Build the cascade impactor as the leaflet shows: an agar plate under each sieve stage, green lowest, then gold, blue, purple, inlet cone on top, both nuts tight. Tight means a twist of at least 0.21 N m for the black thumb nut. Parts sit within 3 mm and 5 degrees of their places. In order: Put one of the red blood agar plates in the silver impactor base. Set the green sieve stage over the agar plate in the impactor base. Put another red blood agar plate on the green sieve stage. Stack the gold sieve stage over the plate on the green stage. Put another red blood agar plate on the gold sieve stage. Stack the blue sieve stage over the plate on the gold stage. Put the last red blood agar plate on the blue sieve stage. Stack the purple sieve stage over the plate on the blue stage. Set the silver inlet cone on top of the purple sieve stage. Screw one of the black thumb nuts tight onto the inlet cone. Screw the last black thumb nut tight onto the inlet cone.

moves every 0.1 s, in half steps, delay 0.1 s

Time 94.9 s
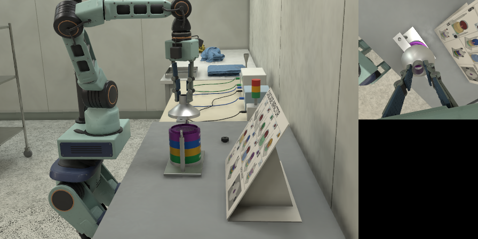C517 R499588607500600499587500451031e411520604

R499526507
R498514501
hold
hold
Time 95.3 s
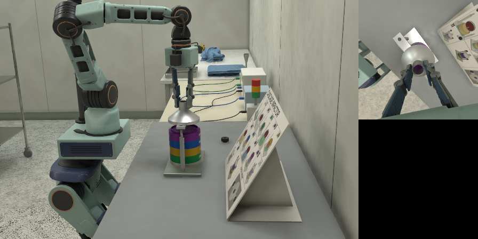C517 R499591608500600500587500451031e411520604

hold
R502502499
R502506499500498500500
R499508498
R499510498
R500510500
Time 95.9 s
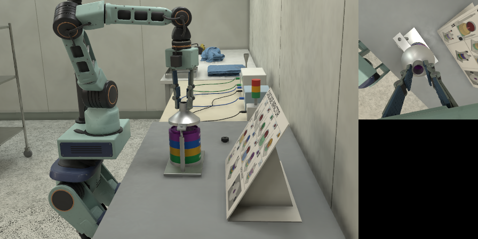C517 R499593608500600500587500452031e411521603

R501510502
R500508500
R500508500
R500510500
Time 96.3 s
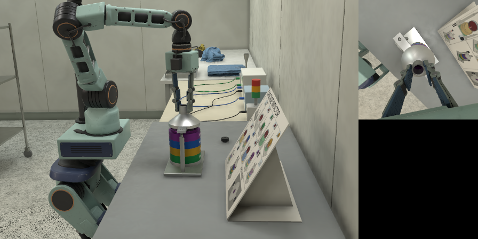C517 R499595608500600500587500452031e411521603

R500510500
R499510498
R499510498
R500510500
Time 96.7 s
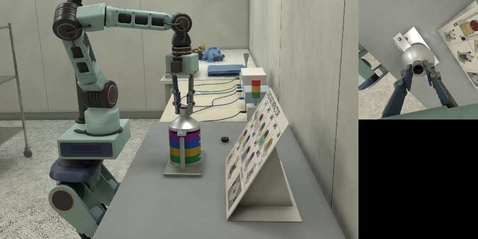C517 R499597608500600500587500452031e411521602

R501510502
R500506500
R500500500
hold
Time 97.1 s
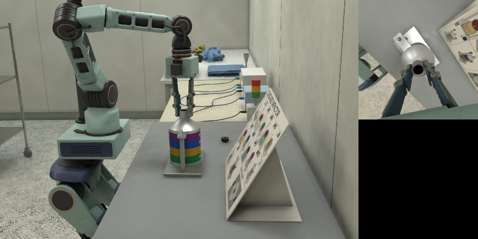C517 R499599608500600500587500452031e411522602

hold
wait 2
R500500500500500500519
hold
hold
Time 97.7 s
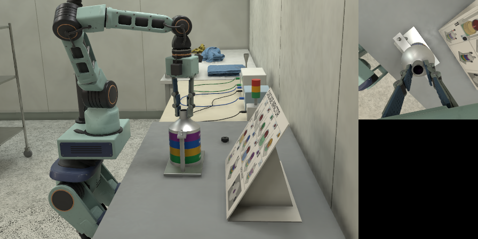C517 R499599608500600500587500452043e411522602

hold
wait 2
R500498500
R503488501
R505474506
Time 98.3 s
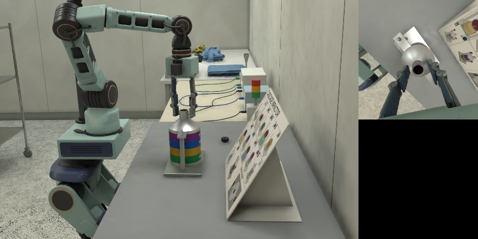C517 R499599608500600500587500452050e411522602

R518460518500496500500
R533450530500492500500
R555452546500488500500
R570462558500484500500
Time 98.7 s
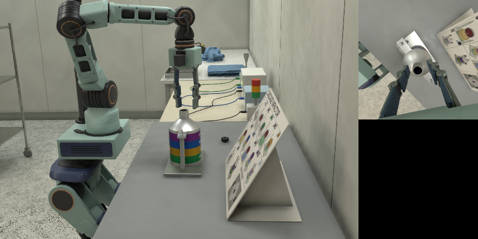C517 R503590611501600500589500454050e415520604

R580480567500480500500
R580496567500478500500
R580508569500478500500e593514506
R581520566501476497500
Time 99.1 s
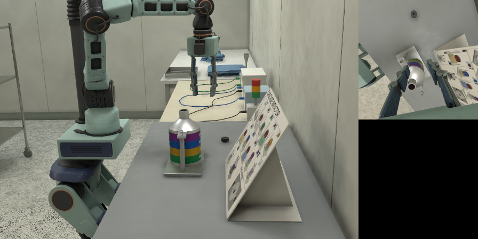C517 R520585625499600500594501467050e434518608

R581530566501476497500
R580534564501474497500
R579538565501474497500
R579538565501474497500
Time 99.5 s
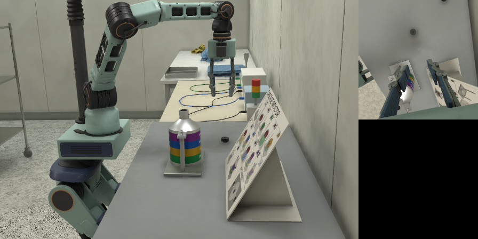C517 R537591639499600500599501485050e455524610

R578538563501474497500e589546524
R579538563501474497500e587550529
R579542561501476497500e583550538
R577544562501476497500e577550546
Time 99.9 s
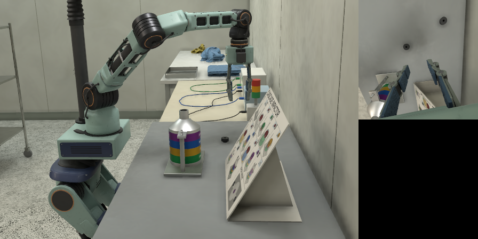C517 R554599654499600500600501505050e475534616

R573548559501476497500e572552548
R572554557500478496500e569554555
R571560556500478496500e564558559
R569564555501480497500
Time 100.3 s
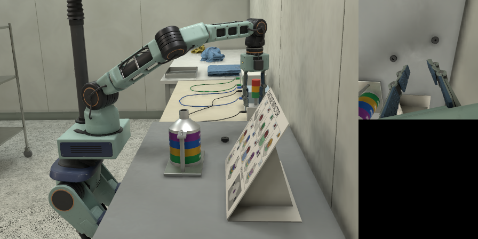C517 R570609667499600500597501522050e492545628

R559564544501484497500
R548566536499486498500
R536560526499488498500
R524554517501494497500
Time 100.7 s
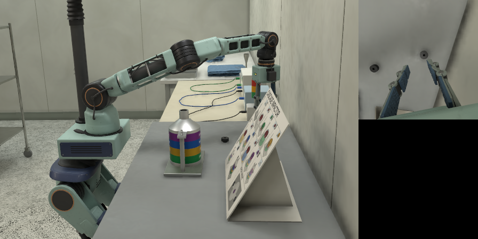C517 R584625679498600500593502536050e505561644

R514542506501498497500
R508530503
R503516501
hold
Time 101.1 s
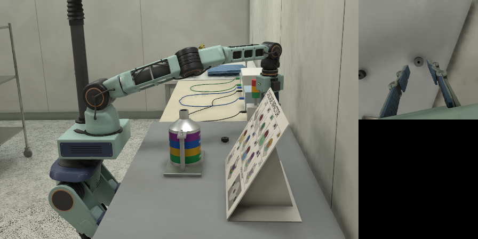C517 R586633680499600500592501538050e506564645

hold
hold
R501510502500500500496
R501522502
